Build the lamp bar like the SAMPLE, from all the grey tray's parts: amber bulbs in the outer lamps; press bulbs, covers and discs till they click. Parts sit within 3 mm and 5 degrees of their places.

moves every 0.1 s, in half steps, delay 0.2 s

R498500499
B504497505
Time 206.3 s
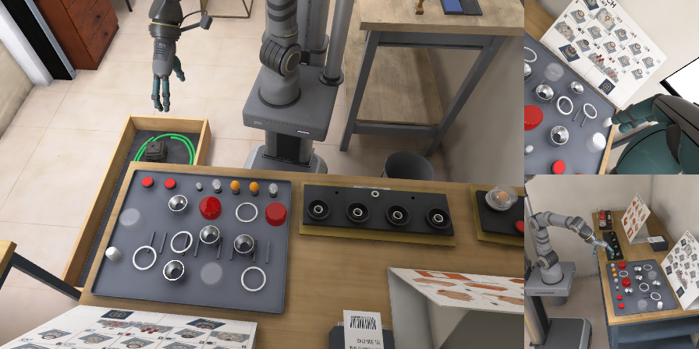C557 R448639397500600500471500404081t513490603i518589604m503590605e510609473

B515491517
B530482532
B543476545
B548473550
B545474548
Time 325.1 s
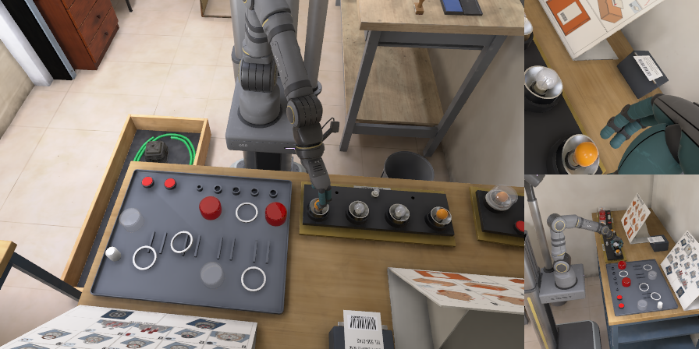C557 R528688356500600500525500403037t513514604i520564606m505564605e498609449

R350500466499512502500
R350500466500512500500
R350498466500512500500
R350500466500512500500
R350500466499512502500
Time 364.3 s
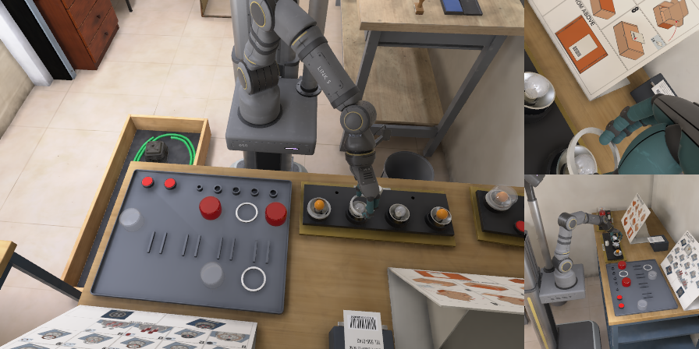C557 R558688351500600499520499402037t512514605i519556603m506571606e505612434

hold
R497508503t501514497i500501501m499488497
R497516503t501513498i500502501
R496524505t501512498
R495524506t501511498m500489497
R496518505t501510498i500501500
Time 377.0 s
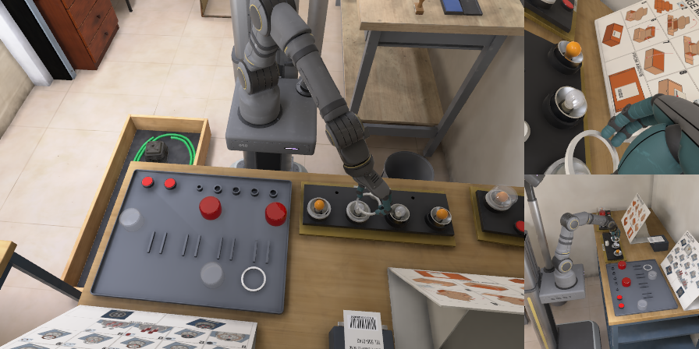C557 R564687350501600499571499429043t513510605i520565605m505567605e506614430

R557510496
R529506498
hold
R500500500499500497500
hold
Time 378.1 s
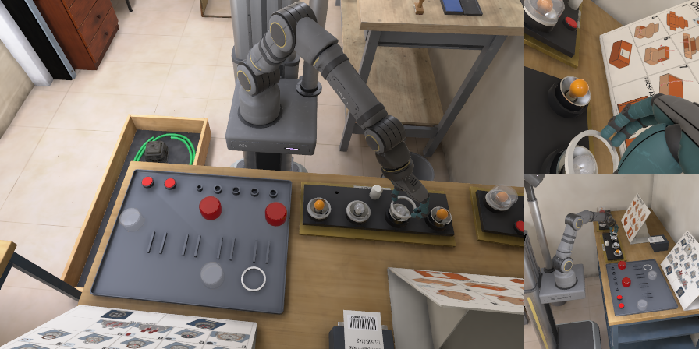C557 R583688349501600499571498430043t513510605i520565605m505567605e515619425

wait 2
R495510502497500497500
R495520502493500492500
R494528504489500491500
R494530504489500491500
R492526503493500492500
R495520502
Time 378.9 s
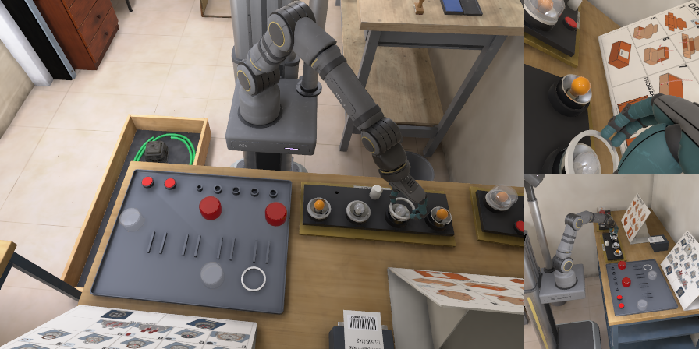C557 R582691349504600496571495430043t513510605i520565605m505567605e514619425

R496514498
R501508498500500500500
R501508498503500503500
R499508497506500507500
R501508498509500509500
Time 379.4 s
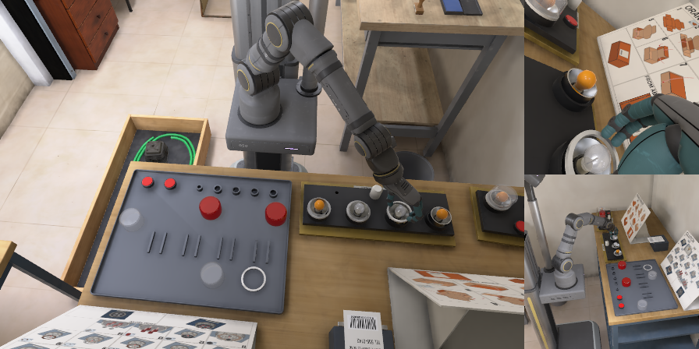C557 R582695349507599493571490430043t513510605i520565605m505567605e513619424

R500508496511500509500
R499504497509500509500
hold
R498500499
hold
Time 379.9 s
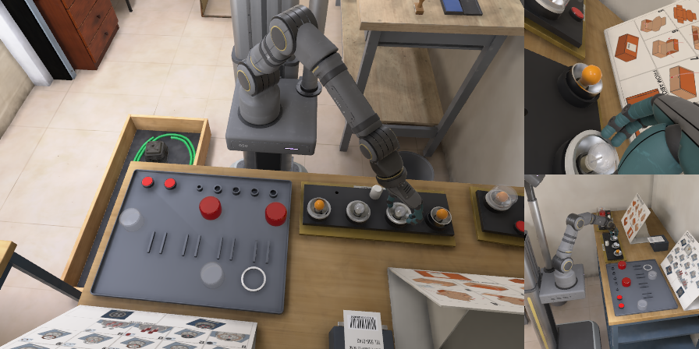C557 R582696349502600498571497430043t513510605i520565605m505567605e516620423

hold
hold
Rt501518497i499493499m500492498
Rt501508499i499500500m500499499
Rt500496500i500509500m500507500
Rt500491500i500511500m500509500
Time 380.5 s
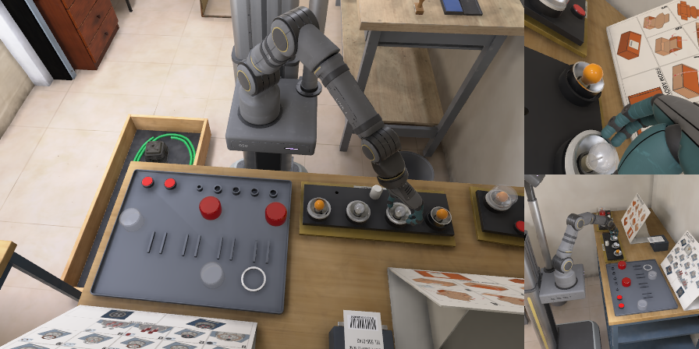C557 R582697349501600499571499430043t513510605i520565605m505567605e517621423

Rt500489500i500511500m501509500
Rt500493500i500505500
Rt500498500m500502500
hold
hold
hold
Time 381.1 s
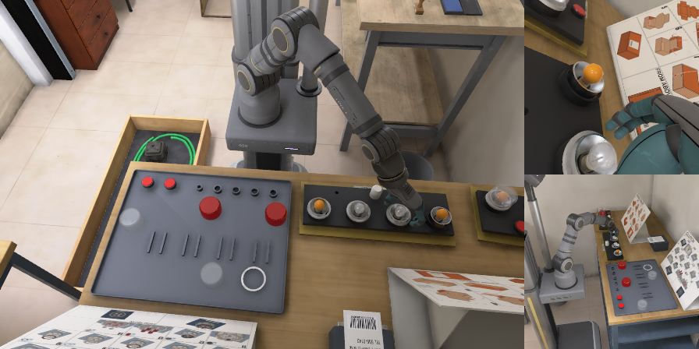C557 R582697349501600499571499430063t513502605i520577605m505577605e517621423

R493474497
R481452493t500501500i500497500m500497500
R447442480t500503500i500495500m500495500
R412450466m500495500
R380468454t500503500i500496500m500495500
R366482447500502500500t500503500m500497500
R360492444t500503500
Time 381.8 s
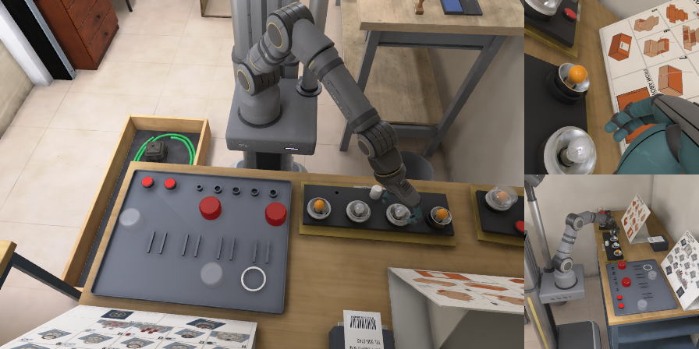C557 R577690347501600499571499430057t513504605i520573605m505573605e513618424

R359498444t500501500
R357498443t500504500i500497500m500497500
R357500443t500501500i500499500m501500500
R357498443t500503500i500498500m500498500
R357498443t500501500i500501500m500501500
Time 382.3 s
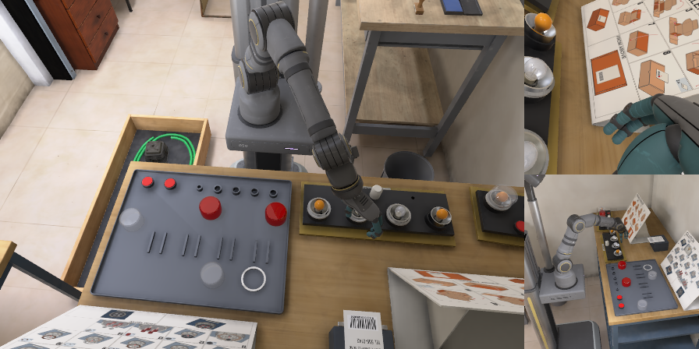C557 R551688336501600499571499429051t513507605i520570605m505570605e503617422

R356500445500502500500
R356500445
R356500445
R357500443e461532456
R359504444e461540451
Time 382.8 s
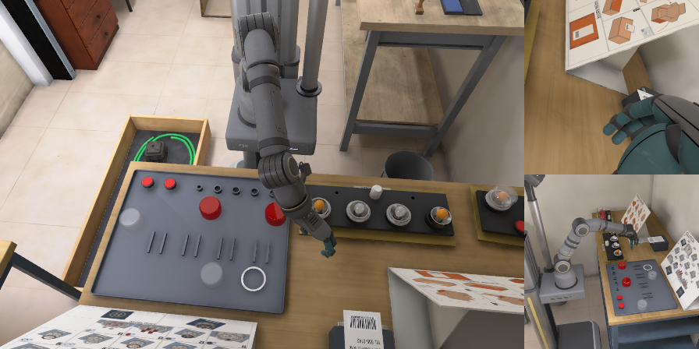C557 R524688325501600499570499429048t513509605i520570605m505570605e494620417

R362516445
R382546454
R408576464
R444590479
R472584489
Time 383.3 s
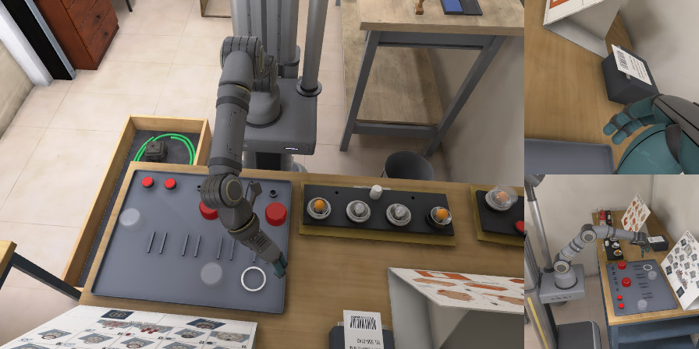C557 R498690315501600499570499429048t513509605i520570605m505570605e486627408

R488558497
hold
hold
hold
R500500500
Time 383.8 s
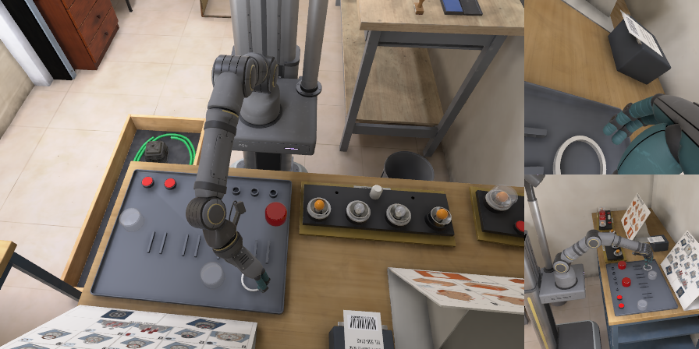C557 R490704312501600499570499429048t513509605i520570605m505570605e482634403

hold
hold
hold
hold
R502500501
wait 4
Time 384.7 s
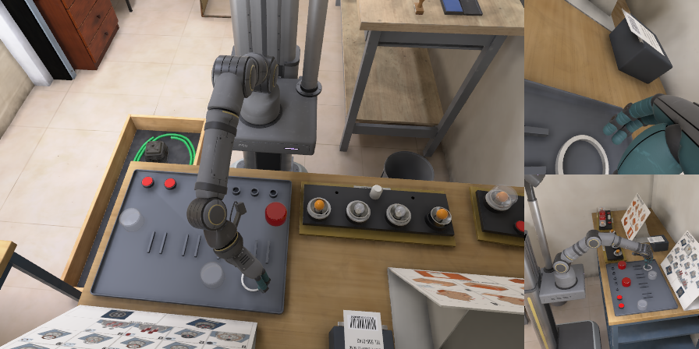C557 R491704312501600499570499429048t513509605i520570605m505570605e482634403

R498510499
R498520499500502500500
R498528499
R499528502
R499520502
hold
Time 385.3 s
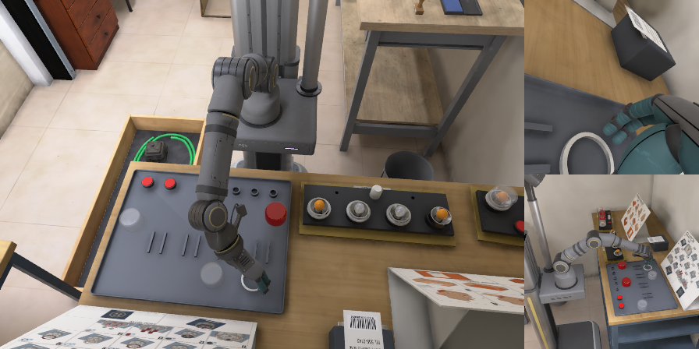C557 R491707312501600499570499428048t513509605i520570605m505570605e482634402

hold
Rt500499500
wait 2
Rt500504500i500495500m500495500
hold
Rt500504500i500495500m500495500
Rt500504500i500495500m500500499
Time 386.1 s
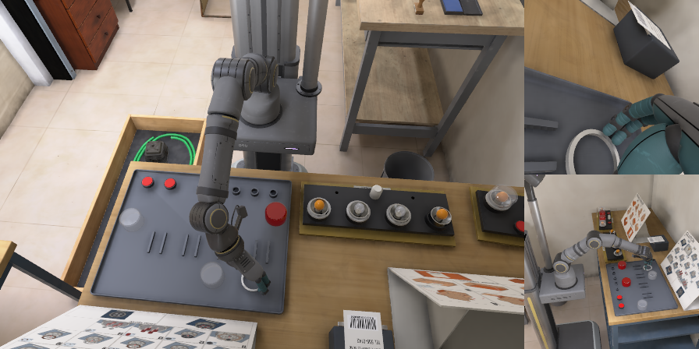C557 R491709312500600499569499428046t513509605i520568605m505568606e482635402

Rt500504500i500495500
Rt500504500i500495500
Rt500505500i500499500
Rt501504499i500498499m500499500
Rt501511499i499494499m500495500
Rt502518497i499490498m500491499
